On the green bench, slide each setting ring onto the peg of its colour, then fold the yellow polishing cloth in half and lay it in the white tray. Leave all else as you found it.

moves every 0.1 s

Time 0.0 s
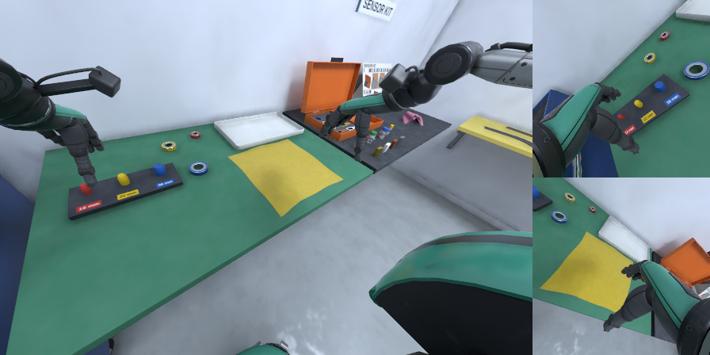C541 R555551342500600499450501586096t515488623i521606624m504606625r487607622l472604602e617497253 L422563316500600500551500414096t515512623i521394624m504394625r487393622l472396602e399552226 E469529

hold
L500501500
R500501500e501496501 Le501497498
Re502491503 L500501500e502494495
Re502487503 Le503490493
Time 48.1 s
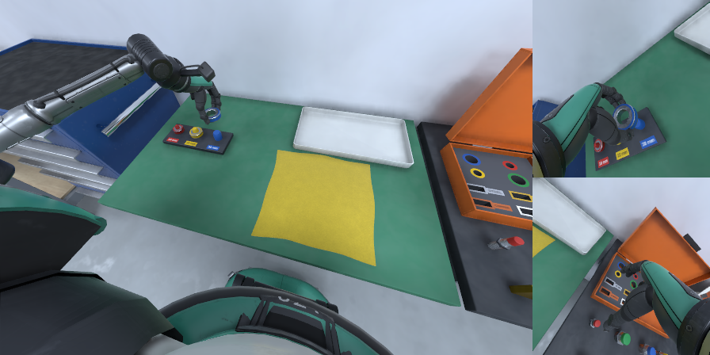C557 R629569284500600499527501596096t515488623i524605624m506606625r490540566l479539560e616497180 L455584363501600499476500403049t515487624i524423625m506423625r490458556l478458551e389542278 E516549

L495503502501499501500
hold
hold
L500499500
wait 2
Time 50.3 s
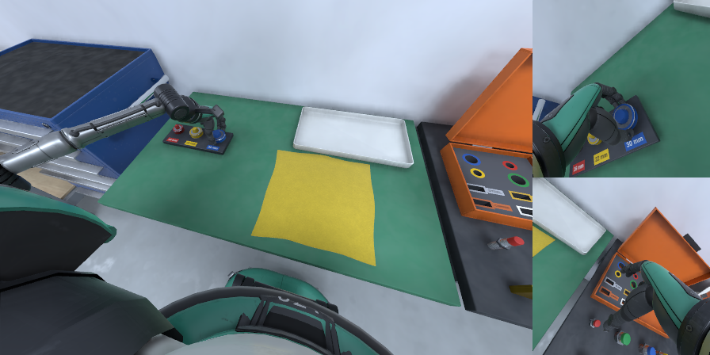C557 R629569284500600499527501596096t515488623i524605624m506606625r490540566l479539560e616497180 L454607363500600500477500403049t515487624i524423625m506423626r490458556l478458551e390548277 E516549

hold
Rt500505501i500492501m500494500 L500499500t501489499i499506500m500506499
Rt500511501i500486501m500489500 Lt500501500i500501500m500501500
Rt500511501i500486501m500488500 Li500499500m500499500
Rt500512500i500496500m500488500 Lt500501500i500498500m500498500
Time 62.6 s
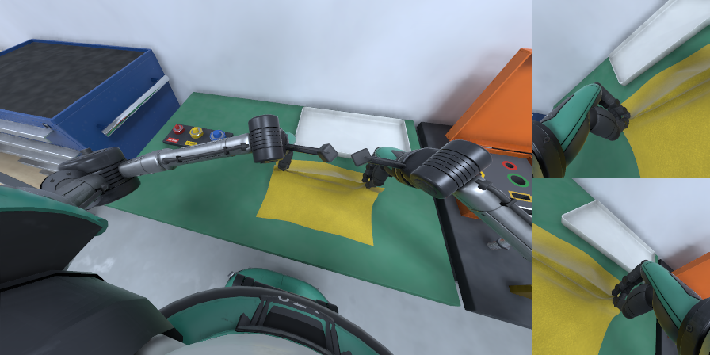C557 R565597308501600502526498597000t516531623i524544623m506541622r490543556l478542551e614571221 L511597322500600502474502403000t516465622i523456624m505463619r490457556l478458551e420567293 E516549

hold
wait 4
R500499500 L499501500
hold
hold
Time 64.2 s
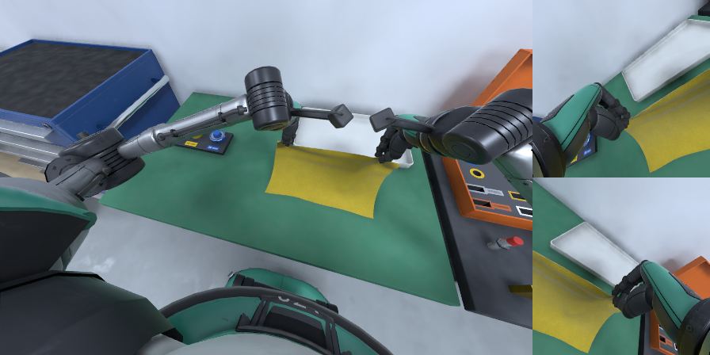C557 R567579314503599510526490596000t516531623i524544623m506541622r490543556l478542551e614568229 L513579329503599510474510404000t516465622i523456624m505463619r490457556l478458551e423561299 E516549

R517461523505500498500 L516461524505500499500
R525468528506500498500 L524469528505500498500
R531478531505500499500 L531478531505500498500
R535488533505500499500 L535488534506500499500
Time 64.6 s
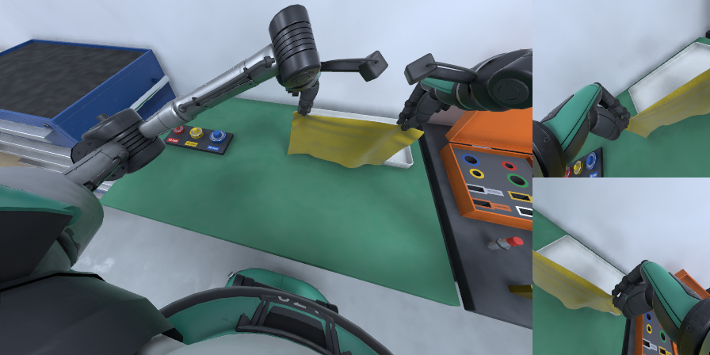C557 R579565328505598517526482595000t516531623i524544623m506541622r490543556l478542551e614564235 L525565343505598517475518405000t516465622i523456624m505463619r490457556l478458551e435555305 E516549

R536495534506500499500 L536495535506500499500e530491508
R535500537507500498500 L534500537506500498500e527492506
R531502540507500498500 L531502540507501498500
R526503543506500498500 L526503544507501497500
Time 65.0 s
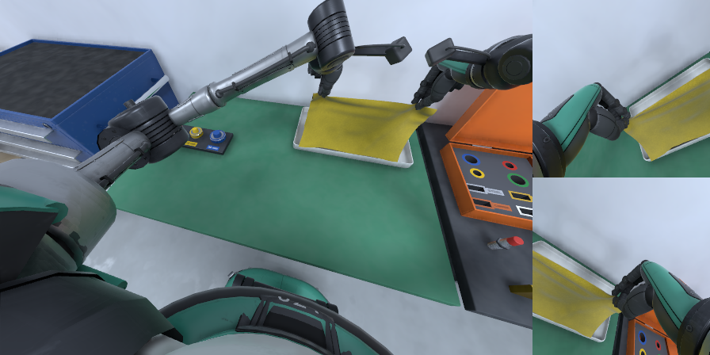C557 R593565345507597525525474593000t516531623i524544623m506541622r490543556l478542551e613562238 L539565360506597525474526407000t516465622i523456624m505463619r490457556l478458551e448552308 E516549

R522504546506501498500 L522504546506500497500
R518505547506501498500 L518505547506500498500
R515506547506500498500 L515505548506500498500e521491501
R513506543506500498500 L512505544506500498500
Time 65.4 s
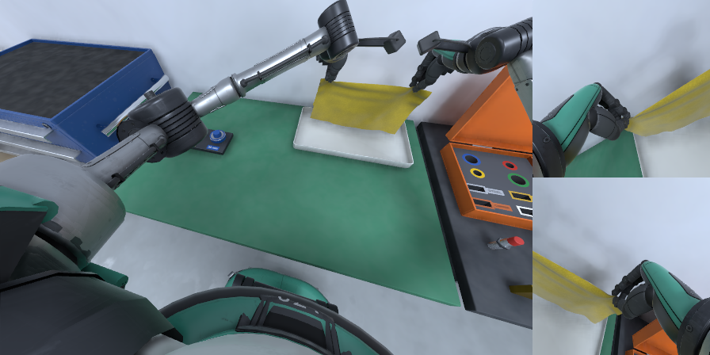C557 R601566366509594532525467591000t516531623i524544623m506541622r490543556l478542551e607561249 L546566381509594532475533409000t516465622i523456624m505463619r490457556l478458551e458548308 E516549

R510505537506500498500 L510505538506500498500
R508504530506500498500 L509504530506500498500
R506503524505500499500 L507503524506500498500
R505502517505500499500 L504503517505501498500
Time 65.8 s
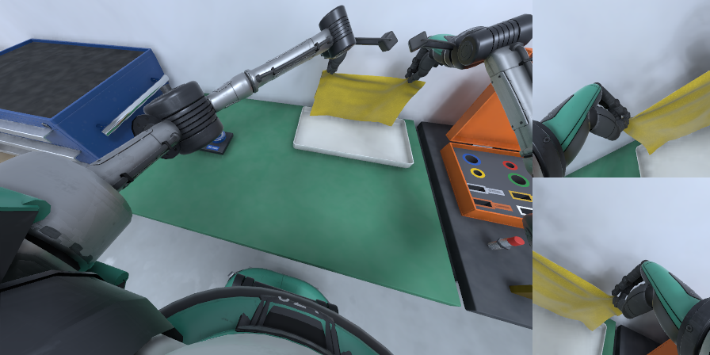C557 R604567378510592538524460589000t515532623i524544623m506541622r490543556l478542551e601559257 L550568393511592539476540412000t516465622i523456624m505463619r490457556l478458551e466546307 E516549

R503502510504501498500 L502502511504501499500
R501502504 L501501505
R500501501501500500500
Re503498498
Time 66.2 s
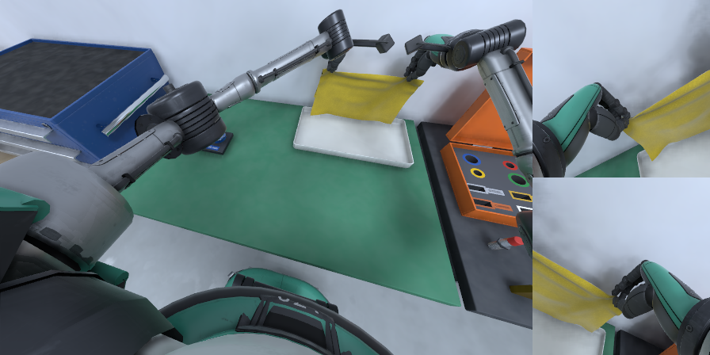C557 R605568380511591541524458587000t515532623i524544623m506541622r490543556l478542551e600559258 L550568395511591541475542413000t516464622i523456624m505463619r490457556l478458551e468545307 E516549

hold
hold
L500500500t502485494
hold
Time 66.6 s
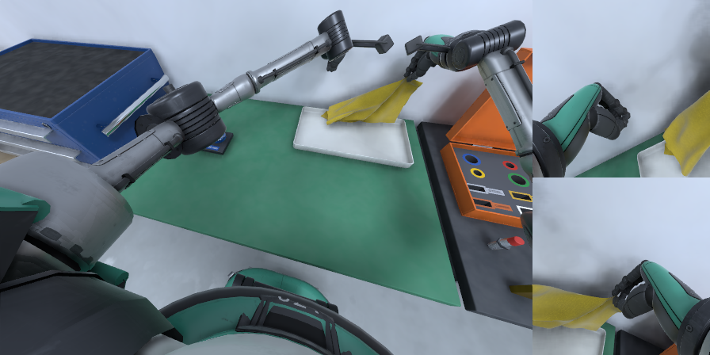C557 R605568380511591541524458587000t515532623i524544623m506541622r490543556l478542551e601558258 L550568395511591541475542413000t515462621i523456623m505463619r490457556l478458551e468545307 E516549

hold
Li497507496m500499499
hold
Lt502487495i497507496m500499499r500499499l500500499
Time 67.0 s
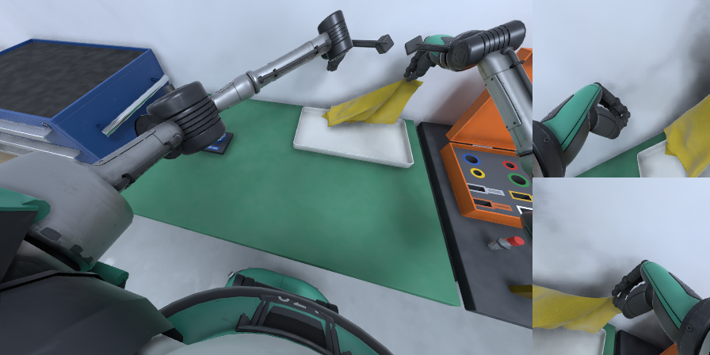C557 R605568380511591541524458587000t515532623i524544623m506541622r490543556l478542551e601558258 L550568395511591541475542413000t516460620i524454624m505461619r490457556l478458551e468545307 E516549

R500499500 Lt500496499i498504498m500497502r500499498l500499498
Lt499506501i499500500m500493504
Lt499513502i500497501m500491505
Lt499512502m500491505r500501502l501501502
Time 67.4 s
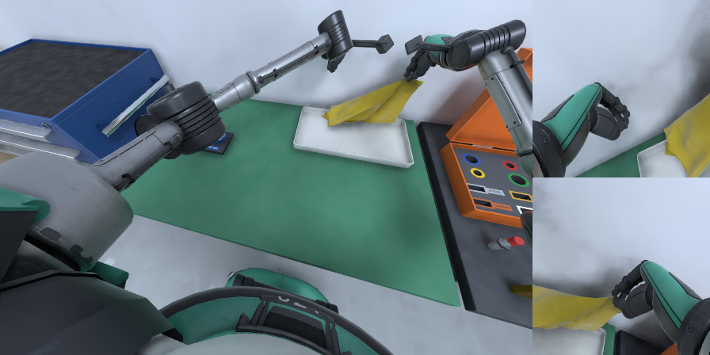C557 R605568380511591541524458587000t515532623i524544623m506541622r490543556l478542551e601558258 L550568395511591541475542413000t515467622i523452625m505454623r490456554l477457549e468545307 E516549

Lm500494503r500501504l501502503
Lt499504502i501497501m501497502r500502507l501503506
Lt500495502r500503510l501503509
Lt500494501r500502508
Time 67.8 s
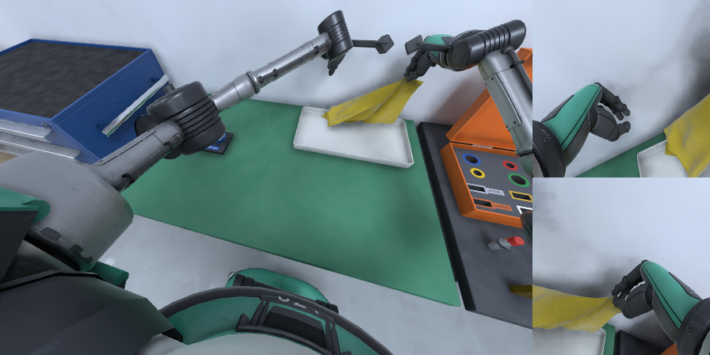C557 R605568380511591541524458587000t515532623i524544623m506541622r490543556l478542551e601558258 L550568395511591541475542413006t515471624i524449626m506450626r490460563l479461557e468545307 E516549

R499498499 L499500499500500499500t500495500i500490500m500489500
R497494497501500499500 L495500498498501496500t500503500i500485500m500486500
R495488494502500499500 L491500496495502494500t500511500i500483500m500482500
R493482492502499500500 L486500494494502492500t500516500i499486500m500481500
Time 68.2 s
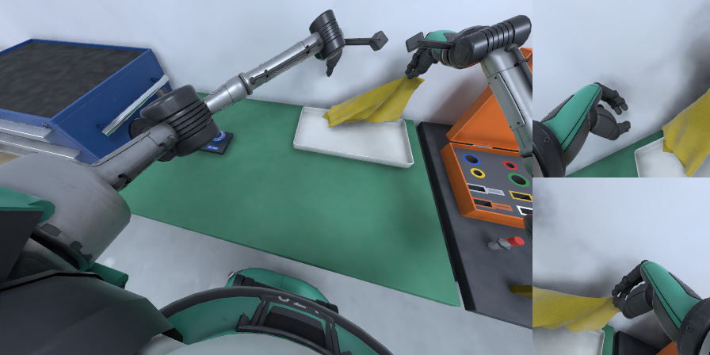C557 R603565379512590543524456587000t515532623i524544623m506541622r490543556l478542551e602559257 L548568394518591537476540411025t515474624i524434626m506434626r490460566l479461560e464547307 E516549

R491477490502499500500 L483500492494503491500t500518500i499482500m500482500
R488472487 L479502490493503490500t500514500i500484500m500485500
R486468485502499499500 L476502488492503490500e464510499
R485465484502499499500 L475503485492504489500
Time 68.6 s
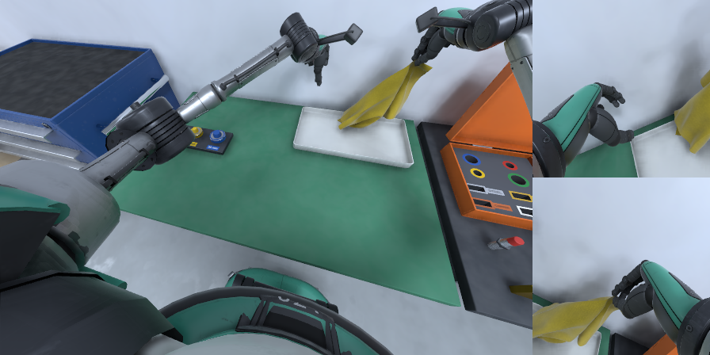C557 R598552373512588546522453585000t515532623i524544623m506541622r490543556l478542551e604558255 L539569389533591526478534409058t515490624i524417626m506417626r490460566l479461560e451552307 E516549

R485464483502499500500 L477505483492504489500
R484465483502499500500 L480508481491504489500
R483466482502499499500 L483509480490504488500
R482467482502499499500 L486510478491504488500
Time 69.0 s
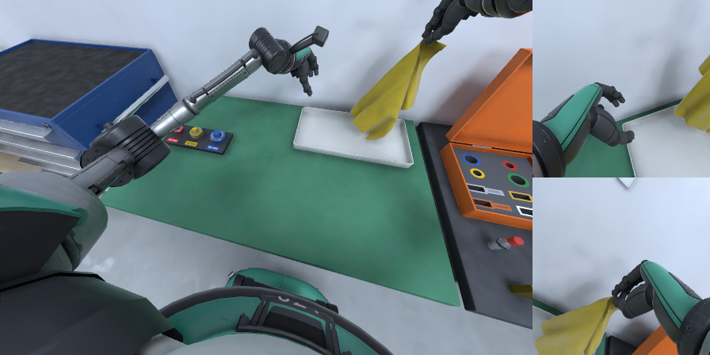C557 R591537366512586549521450584000t515532623i524544623m506541622r490543556l478542551e606555255 L532573380550586513479527406060t515491624i524416626m506416626r490460566l479461560e436559304 E516549

R481468481502499500500 L490512477491504488500
R480469480502499500500 L494513476491504488500
R480471480502499499500 L498514477491504488500
R481473481502499499500e502489503 L501514479492504489500
